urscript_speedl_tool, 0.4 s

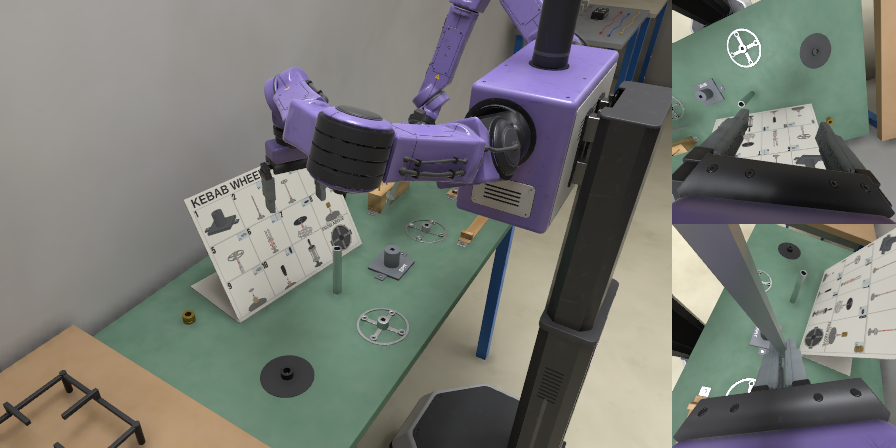R 160 650 1223, -38 72 -58, -92 -30 23, 10. L -80 540 918, 0 100 0, -90 0 -44, 94. Base. Camera 865, 0 55 84, 100 0 0

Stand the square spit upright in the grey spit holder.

speedl(in_tool([0.111, -0.019, 0.095, 0.00, 0.00, 0.68]), a=5) # right
rq_move(253) # right
speedl(in_tool([0.000, 0.000, 0.000, 0.00, 0.00, 0.00]), a=5) # left
rq_move(0) # left
set_base([0.000, 0.000, 0.000])
